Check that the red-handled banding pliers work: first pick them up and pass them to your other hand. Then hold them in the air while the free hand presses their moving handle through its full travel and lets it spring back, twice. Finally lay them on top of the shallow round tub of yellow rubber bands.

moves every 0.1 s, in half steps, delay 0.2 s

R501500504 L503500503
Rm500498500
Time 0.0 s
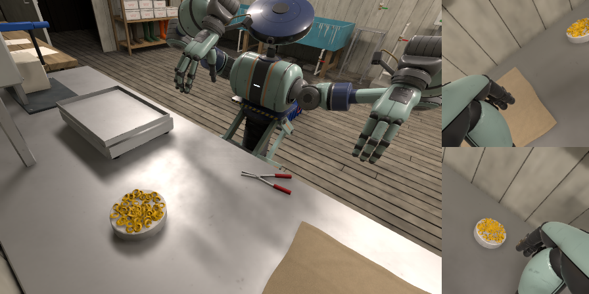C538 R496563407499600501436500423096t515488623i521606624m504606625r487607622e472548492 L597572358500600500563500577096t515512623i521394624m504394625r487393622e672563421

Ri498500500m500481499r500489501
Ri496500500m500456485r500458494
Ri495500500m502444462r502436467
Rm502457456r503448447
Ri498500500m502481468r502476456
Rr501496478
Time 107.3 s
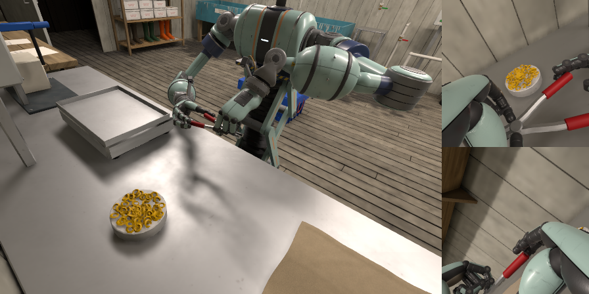C538 R497589400575496434434490426085t515498625i524598626m506597626r490541565e468613531 L516589384489599513567498575007t517469607i518439608m506455563r490457556e623546387

Rt500503500i500499500m500496500r500500497
Rt500503500i500498500r500500497
hold
Rm500496500r500501498
Rt499504500i500499500m500495500
Ri500499500r500501499
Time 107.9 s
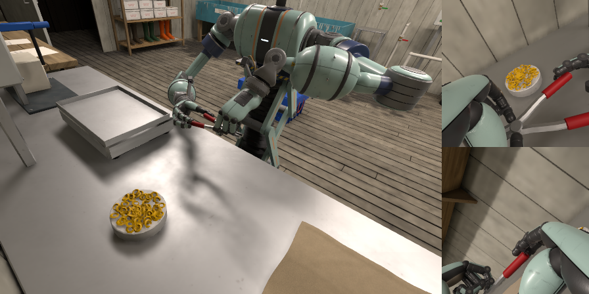C538 R497589400575496434434490426077t515502625i524593626m506596625r490541560e468613531 L516589384489599513567498575007t517469607i518439607m506455563r490457556e623546387

Rt500510501i500496501m500492500
R506498504t500518500i499492500m500488499
R507498506t500522499i499490500m500486499r500501498
Rt500520499i499491500m500485499
R504498505t500519497i500491499m500483498r500501498
Rt501518497i500490499m501482498r500500498
R504498505t501518496i499490498m501482497
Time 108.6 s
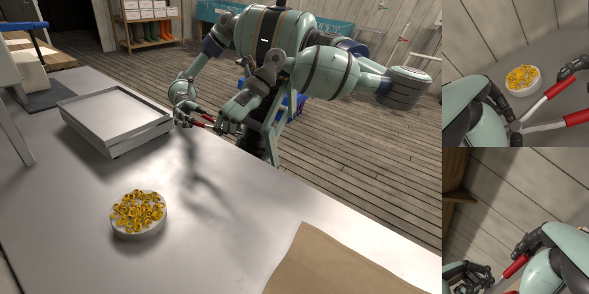C538 R497589401575496434434490426059t515513625i523585626m506590625r490543558e468613531 L516589384489599513567498575007t518469607i518439608m506455563r490457556e623546387

Rt500515497i499491499m501485498r500500499
Rt499510498i499495499m501490499
Rt499505499i499499500m501494499
R504498505
Ri499500500m501494499
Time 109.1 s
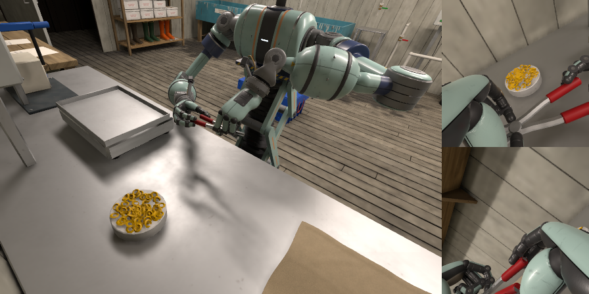C538 R497589401575496434434490426043t515520624i524576625m506580625r490543556e468613531 L516589384489599513567498575007t518469607i518439608m506455563r490457556e623546387

Rt500514498i499496500m501489499r500500501
Rt501522496i499492499m500485497
R502496506t501523496i498491499
Rt501522495i498490498m500484496
R502498506t501520496i498491499m501484497r500500499
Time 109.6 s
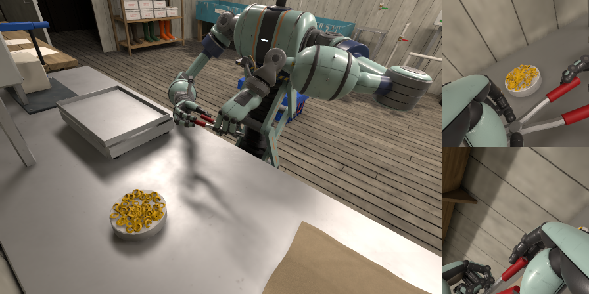C538 R497589401575496434434490426045t515518624i524576625m506581625r490543556e468613531 L516589384489599513567498575007t518469607i518439607m506455563r490457556e623546387

Ri499491499m501484497
Rt501518496i499492499
Rt500519495i499492498m501485496
hold
Rt500519494i499492498m500485496
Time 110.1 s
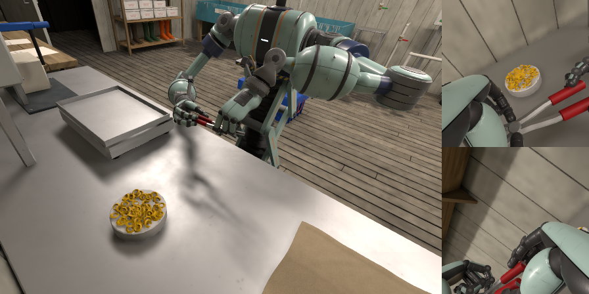C538 R497589401575496434434490426029t516527624i524569625m505574625r490543556e468613532 L516589384488599513567498575007t518469607i518439608m506455563r490457556e623546387

hold
hold
Rt500515495i499496499m501489497 Lt500489494
Rt500513497i499497500m501491498
Rt500514496i499496499m501488496
